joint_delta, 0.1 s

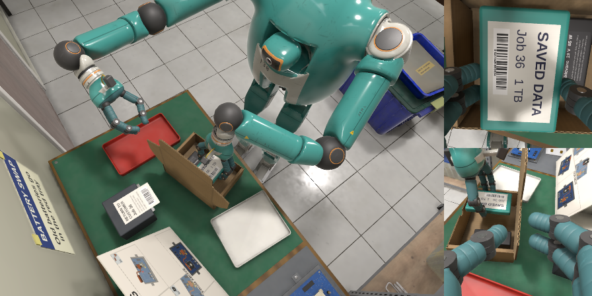R joints 66 44 -17 58 110 -92 12, 588 -176 244, 0 88 -47, 99 7 13, 20, tips 0 -19 146, 12 18 147, -12 18 147. L joints 69 22 -44 91 48 -106 153, 506 23 95, 20 0 -98, 0 -100 0, 70, tips 0 46 146, 12 -41 147, -12 -41 147. Torso joints 473. Base. Camera 782 206 911, -38 -22 -90, -61 79 6

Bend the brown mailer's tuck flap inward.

R503484494515490519518501t500500500i500500500m500500500 L488497492476485526487486t500478497i500518498m500517498
